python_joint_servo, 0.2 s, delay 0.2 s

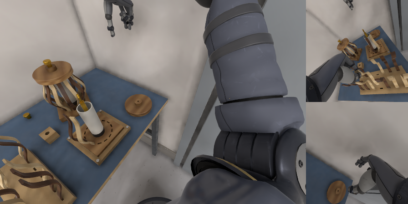R joints 129 26 -120 68 -91 102 -81, 626 -291 383, 0 0 -100, 34 -94 0, 72, tips 15 3 125, 24 90 126, 7 90 125, -10 40 66, -21 39 59. L joints 126 75 -111 119 113 -57 -13, 454 241 275, 5 -7 -100, -59 80 -8, 0, tips 14 -39 124, 16 -53 126, 6 -45 62, -10 -43 56, -22 -41 51. Torso joints 658. Base. Camera 113 -48 569, 53 -42 -73, -62 -79 0
right.servo_j([2.260, 0.461, -2.102, 1.195, -1.588, 1.776, -1.421])
right.gripper.move(0.072)
right.move_thumb(0.015, 0.003, 0.125)
right.move_index(0.024, 0.090, 0.126)
right.move_middle(0.007, 0.090, 0.125)
right.move_ring(-0.010, 0.040, 0.066)
right.move_little(-0.021, 0.039, 0.059)
left.servo_j([2.196, 1.317, -1.932, 2.072, 1.970, -0.999, -0.220])
left.gripper.move(0.000)
left.move_thumb(0.014, -0.039, 0.124)
left.move_index(0.016, -0.053, 0.126)
left.move_middle(0.006, -0.045, 0.062)
left.move_ring(-0.010, -0.043, 0.056)
left.move_little(-0.022, -0.041, 0.051)
torso.move(0.658)
base.move(0.000, 0.000, 0.000)

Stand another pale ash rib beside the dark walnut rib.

right.servo_j([2.260, 0.461, -2.102, 1.194, -1.588, 1.776, -1.423])
right.move_thumb(0.015, 0.004, 0.125)
right.move_little(-0.021, 0.038, 0.059)
left.servo_j([2.273, 1.201, -1.981, 2.231, 1.509, -0.997, 0.630])
left.move_thumb(0.018, -0.059, 0.116)
left.move_index(0.020, -0.033, 0.117)
left.move_little(-0.021, -0.041, 0.052)
